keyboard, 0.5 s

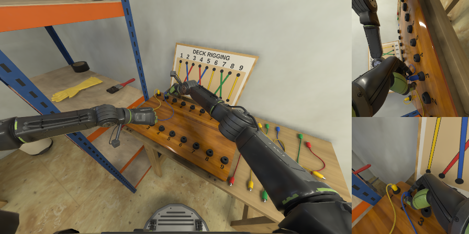R -55 446 637, -70 71 12, 20 3 98, 2, tips 19 35 124, 16 58 125, 7 45 62, -10 43 56, -22 42 51. L -126 436 406, 4 70 71, -100 0 6, 12, tips 14 -28 124, 15 -66 126, 6 -44 73, -10 -41 65, -21 -39 60. Base. Head 0 46. Camera 526, 0 72 69, 100 0 0

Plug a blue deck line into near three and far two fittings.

R> x2 thumb -1 0 0 L> s1 x9 thumb 1 -6 0 index 1 7 0 middle 0 0 1 ring 0 1 1
